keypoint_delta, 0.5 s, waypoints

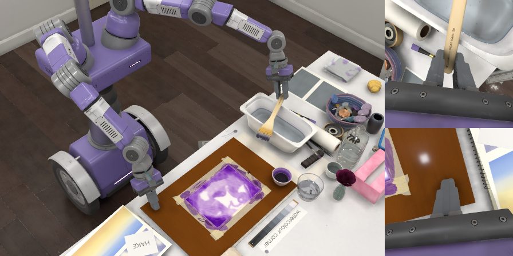R -92 1368 881, 26 90 -35, -80 0 -60, 0. L 390 1285 1348, 21 90 -38, -85 36 39, 20. Camera 1393, 2 74 67, 100 -3 0

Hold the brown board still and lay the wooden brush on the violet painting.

R500501500499501500499501500 L495472490505497497494502502
